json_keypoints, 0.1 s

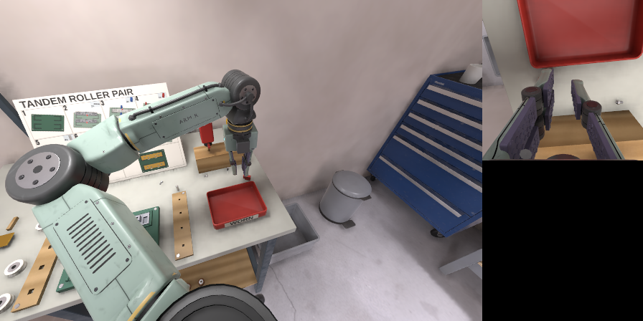R 615 -144 88, 0 1 -100, 10 99 1, 20. Base. Head -18 43. Camera 236 -26 486, 70 -23 -68, -31 -95 0
{"arm": {"points": [614.9, -145.3, 207.7, 613.0, -164.1, 87.5, 617.2, -124.0, 87.9]}, "base": [0.0, 0.0, 0.000], "head": [-0.313, 0.742]}

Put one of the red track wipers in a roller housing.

{"arm": {"points": [614.5, -144.8, 208.1, 612.7, -163.8, 87.9, 616.8, -123.7, 88.2]}, "base": [5.3, -14.5, -0.005]}
